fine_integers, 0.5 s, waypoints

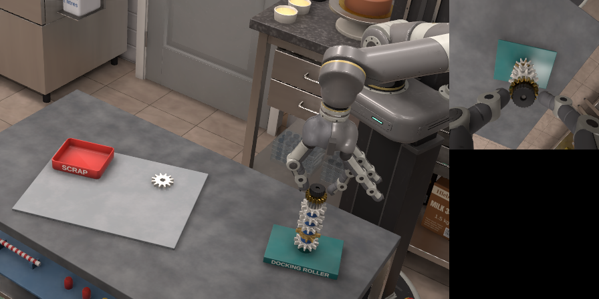R 518 226 208, 0 0 -100, -72 69 0, 39, tips 0 -32 176, 30 124 157, 0 30 179, -30 123 158. Camera 1533 1015 1154, -56 -60 -57, -78 62 10
51803,22571,20847,-12258,28872,3,3898,0,-3205,17586,3034,12445,15727,0,3023,17862,-3035,12316,15845

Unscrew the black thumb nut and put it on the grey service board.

51850,22584,20813,-12211,28893,-11,2781,0,-2755,17586,3034,12415,15787,0,2380,17803,-3034,12497,15716
